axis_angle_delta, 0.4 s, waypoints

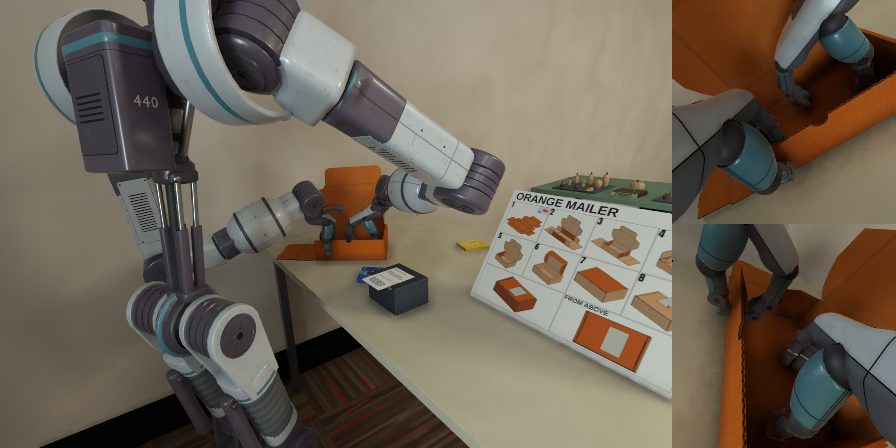R 629 -38 22, 2 1 -100, 18 98 1, 77, tips 21 8 153, 30 104 154, 6 105 154. L 520 43 36, 0 0 -100, -95 -32 0, 10, tips 24 -44 152, 29 -75 154, 6 -75 153. Base. Camera -433 -581 481, 81 50 -29, 50 -86 -9

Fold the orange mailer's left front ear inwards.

right position: -0.2 -0.2 -2.1; rotation: -0.93 0.11 0.34 0.4; gripper: 7.3; thumb: 0.0 0.4 0.0; index: -0.1 0.0 0.0; middle: 0.0 0.0 0.1
left position: 0.3 0.0 -0.2; rotation: -0.21 0.98 -0.03 0.1; gripper: 0.9; thumb: -0.1 0.0 0.0; index: 0.0 0.1 0.0; middle: 0.0 0.0 0.1
base: 0.0 0.0 0.0
